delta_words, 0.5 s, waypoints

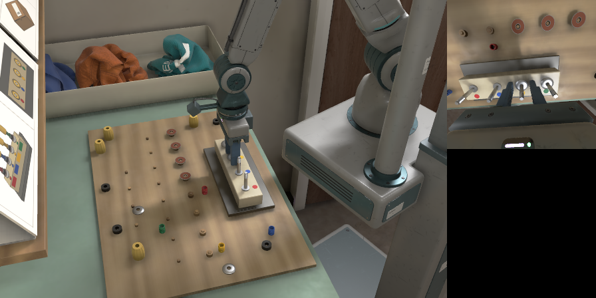R 21 802 967, 1 100 0, -26 0 97, 35. Base. Camera 867, 0 63 78, 100 0 0

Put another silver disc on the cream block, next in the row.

R left 9 up 49 near 5 cw 2 open 4 B500500500
